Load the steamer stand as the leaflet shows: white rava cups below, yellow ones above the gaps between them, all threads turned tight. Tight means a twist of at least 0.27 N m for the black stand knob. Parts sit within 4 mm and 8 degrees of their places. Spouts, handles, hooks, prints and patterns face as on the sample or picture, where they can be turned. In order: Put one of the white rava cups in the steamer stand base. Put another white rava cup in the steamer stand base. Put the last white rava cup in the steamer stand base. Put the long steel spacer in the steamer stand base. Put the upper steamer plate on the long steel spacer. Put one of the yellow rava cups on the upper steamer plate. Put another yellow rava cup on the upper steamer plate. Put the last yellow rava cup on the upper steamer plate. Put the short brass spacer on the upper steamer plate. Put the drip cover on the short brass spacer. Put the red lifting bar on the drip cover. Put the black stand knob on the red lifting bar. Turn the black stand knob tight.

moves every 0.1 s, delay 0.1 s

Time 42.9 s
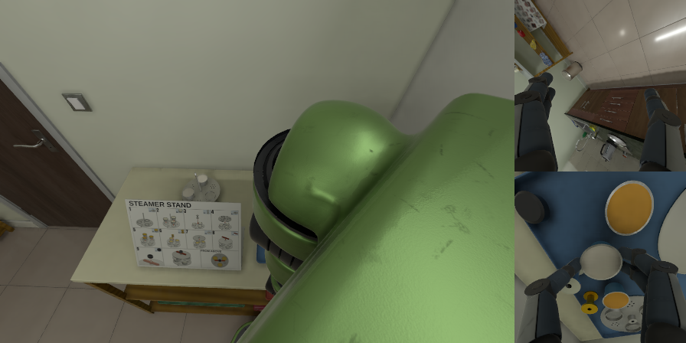C549 R587718358500600500403500523048t500467645i512532647m488532647e522661290 L321677165442581498566546441126t500575645i512426647m488426647e423652184 E440549

R439473521500494501500
R432479523500494501500
R429485524500493501500
R428489524500492501500
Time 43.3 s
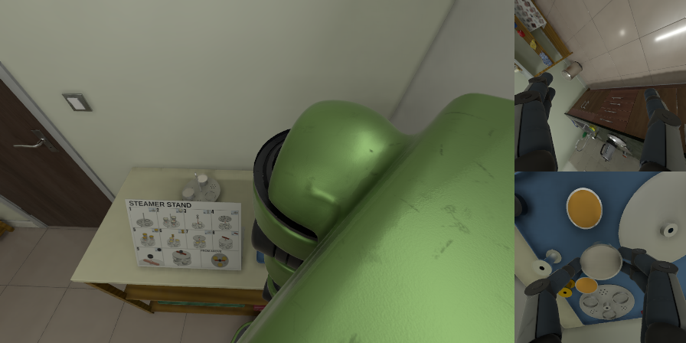C549 R569709364500600500401500517048t500467645i512532646m488532647e519661287 L321677165442581498566546441126t500575645i512426647m488426647e423652184 E440549

R428491524500492501500
R427492525500491501500
R427492525500491501500
R427492526500491501500
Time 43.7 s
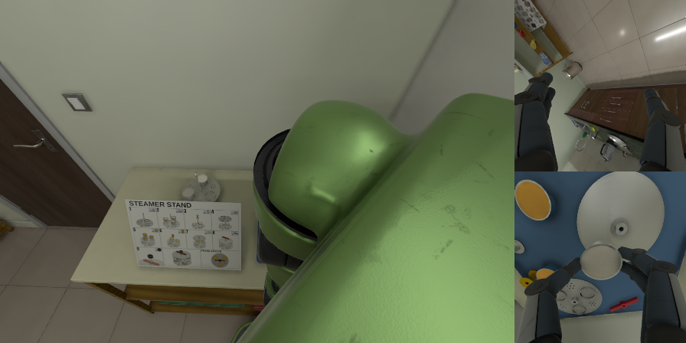C549 R546707372500600500400500508048t500467645i512532646m488532647e519661288 L321677165442581498566546441126t500575645i512426647m488426647e423652184 E440549

R427492525500491501500
R426491526500490501500
R426492525500490501500
R426491526500490501500
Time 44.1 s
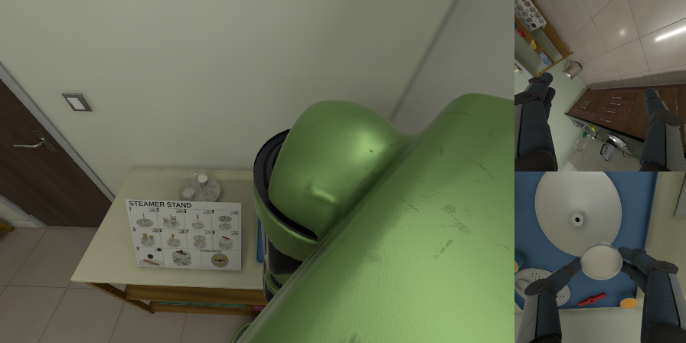C549 R523704379500600500400500498048t500467645i512532646m488532647e516660295 L321677165442581498566546441126t500575645i512426647m488426647e423652184 E440549

R427492525500490501500
R427491525500490501500
R427491525500490501500
R427491525500491501500
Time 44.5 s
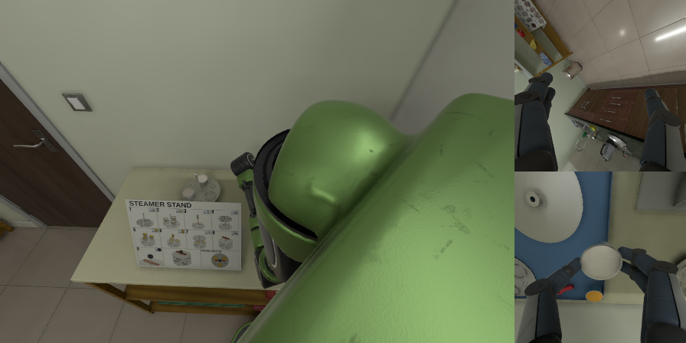C549 R501702387500600500401500487048t500467645i512532646m488532647e510658306 L321677165442581498566546441126t500575645i512426647m488426647e424652184 E440549

R427491525500491501500
R427491525500491501500
R427492525500491501500
R427494524500492501500
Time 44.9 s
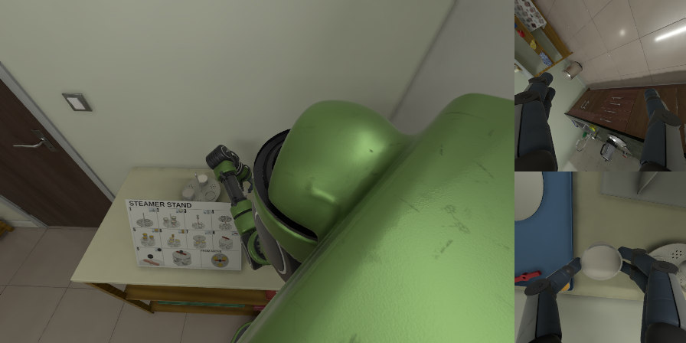C549 R478699395500600500403500478048t500467645i512532646m488532647e500653317 L321677165442581498566546441126t500575645i512426647m488426647e424652184 E440549

R428500524500492500500
R430507524501493500500
R437520521501494500500
R447532518501494501500
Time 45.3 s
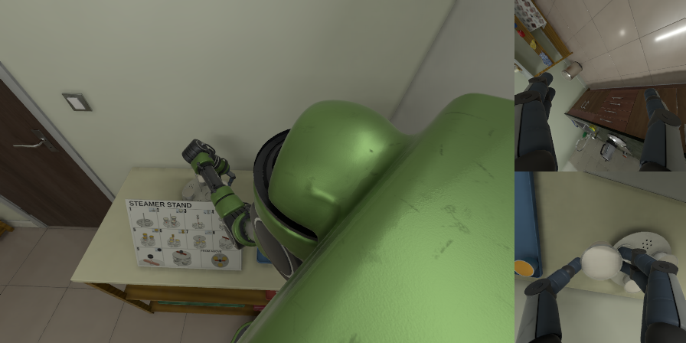C549 R455700403501600500405501470048t500467645i512532646m488532647e486644328 L322677165442581498566546441126t500575645i512426647m488426647e424652184 E440549

R463537511
R478537506
R491530502500499501500
R497523500
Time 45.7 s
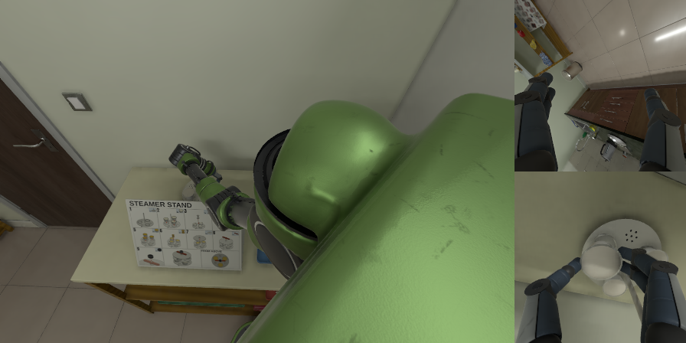C549 R443712406501600500406501466048t500467645i512532646m488532647e479635335 L322677165442581498566546441126t500575645i512426647m488426647e424652184 E440549

R500513500
R501507499
hold
hold
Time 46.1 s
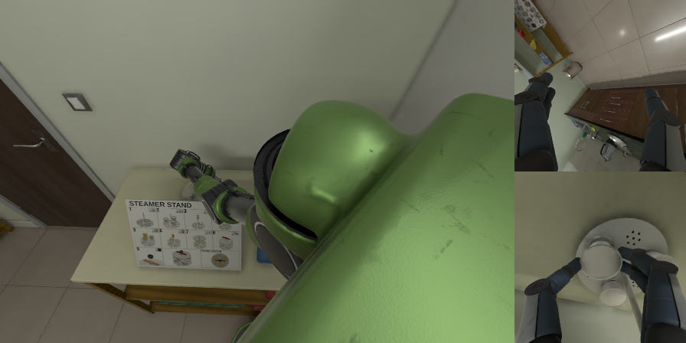C549 R442716406500600500406500465048t500467645i512532646m488532647e477634336 L322677165442581498566546441126t500575645i512426647m488426647e424652184 E440549

hold
hold
R501502499501500501500
R501506499502500502500
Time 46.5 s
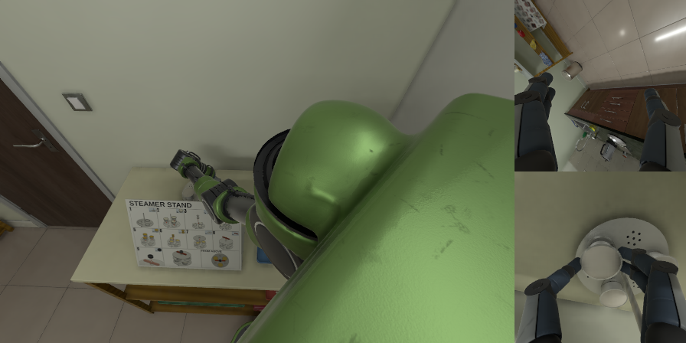C549 R442717407500600500406500465048t500467645i512532646m488532647e477634336 L322677165442581498566546441126t500575645i512426647m488426647e424652184 E440549

R501509498
R501508499
R501507499
R501505499
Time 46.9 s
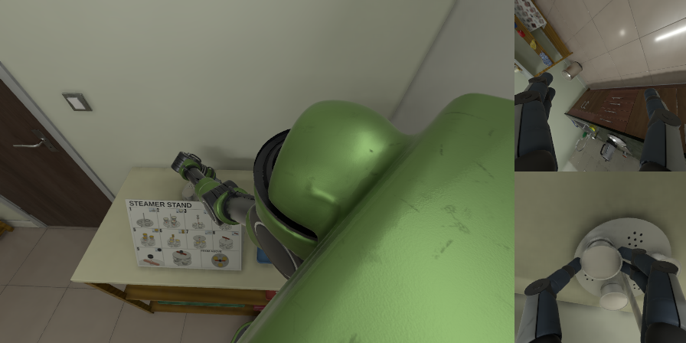C549 R442719406499600501406499465048t500467645i512532646m488532647e478634336 L322677165442581498566546441126t500575645i512426647m488426647e424652184 E440549

R501503499
hold
hold
hold
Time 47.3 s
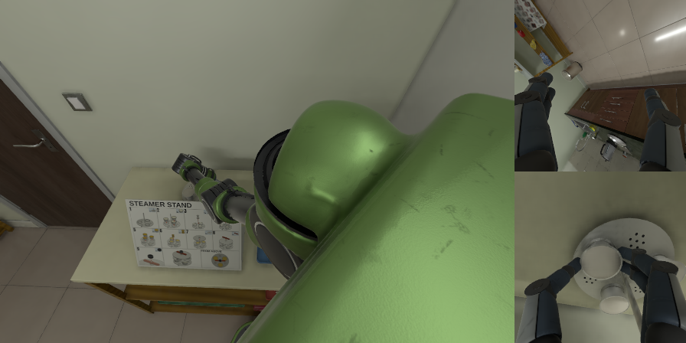C549 R442721406498600501406499465048t500467645i512532646m488532647e477633336 L322677165442581498566546441126t500575645i512426647m488426647e424652184 E440549

hold
hold
Rt500508498i500494499m500493498
R501499499500499500500t500503500i500498500m500498500
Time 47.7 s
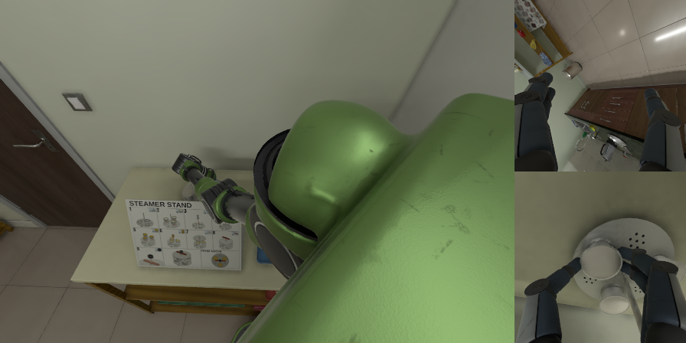C549 R442721406498600501406499465048t500467645i512532646m488533647e477633336 L322677165442581498566546441126t500575645i512426647m488426647e424652184 E440549

Rt500499500i500501500m500501500
Rt500498500i500502500m500502500
Rt500497500i500503500m500503500
Rt500496500i500504500m500504500
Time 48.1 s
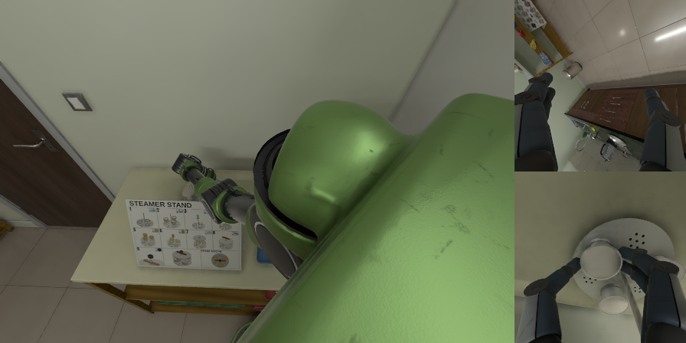C549 R442721406498600501406499465052t500465645i512534647m488535647e477633336 L322677165442581498566546441126t500575645i512426647m488426647e424652184 E440549

Rt500495500i500505500m500505500
hold
hold
hold
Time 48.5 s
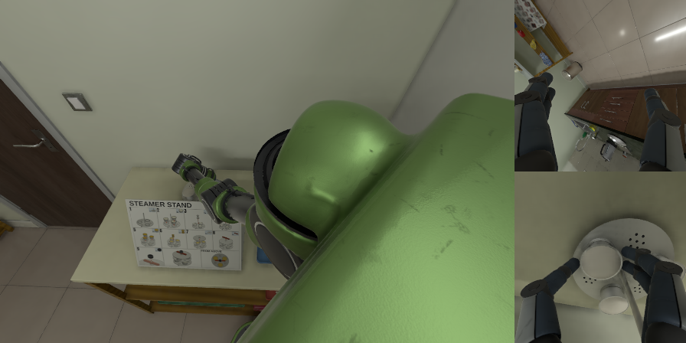C549 R442721406498600501406499465061t500461645i512539647m488539647e477633336 L322677165442581498566546441126t500575645i512426647m488426647e424652184 E440549

R502499499t500499500
hold
hold
hold
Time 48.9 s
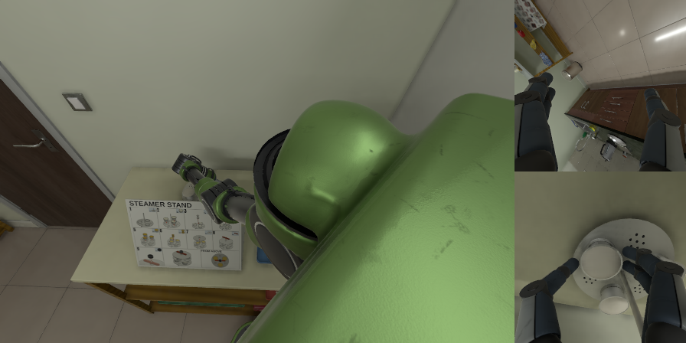C549 R442721406498600501406499465063t500460645i512539647m488539647e477633336 L322677165442581498566546441126t500575645i512426647m488426647e424652184 E440549

R502491499
R502482499
R505468499
R510458497
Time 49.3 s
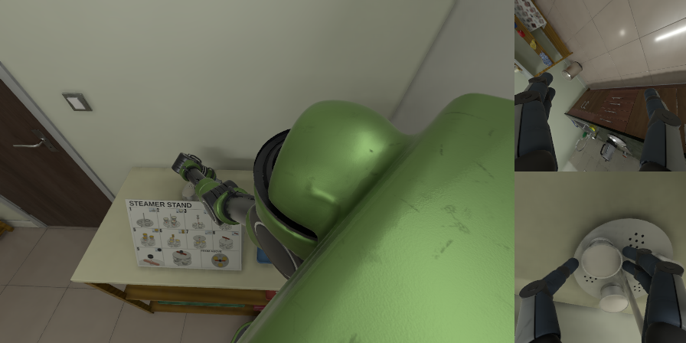C549 R443718406498600501406499465063t500460645i512539647m488540647e479636334 L322677165442581498566546441126t500575645i512426647m488426647e424652184 E440549

R524453493500501500500
R540455488500503500500
R555464484499504500500
R565475481499505500500
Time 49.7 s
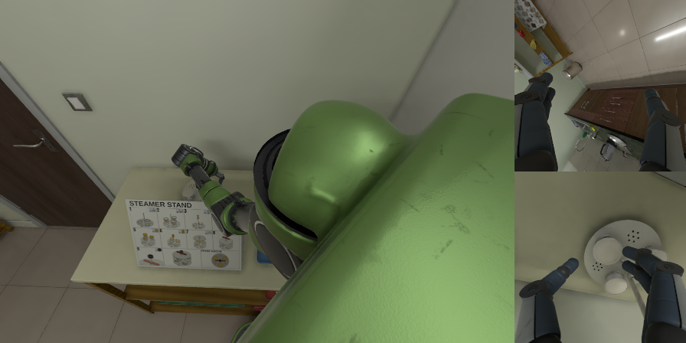C549 R450705405498600502406499466063t500460645i512539647m488540647e488645327 L322677165442581498566546441126t500575645i512426647m488426647e424652184 E440549

R570486480499505500500
R573494479500506499500
R573499479500506499500
R573501479500506499500
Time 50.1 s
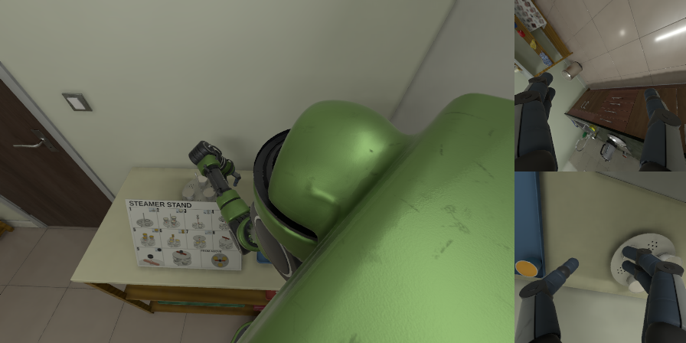C549 R468700400498600501404498470063t500460645i512539647m488540647e497651320 L322677165442581498566546441126t500575645i512426647m488426647e424652184 E440549

R573502479499507499500
R573502479499507499500
R573503479499507499500
R573503479500507500500
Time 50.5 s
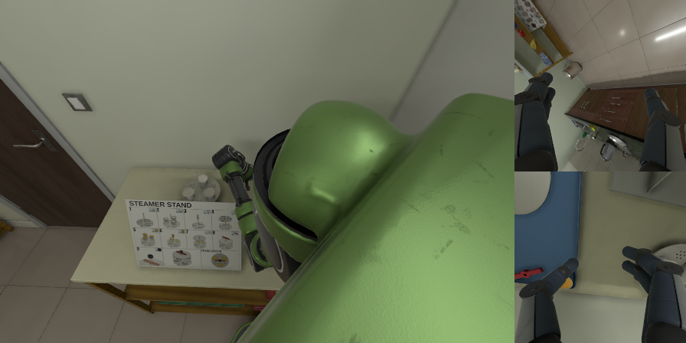C549 R493701393499600501402499478063t500460645i512539647m488540647e510658308 L322677165442581498566546441126t500575645i512426647m488426647e424652184 E440549

R573503479500507500500
R572503479500508499500
R572503479500508499500
R572503479500508499500
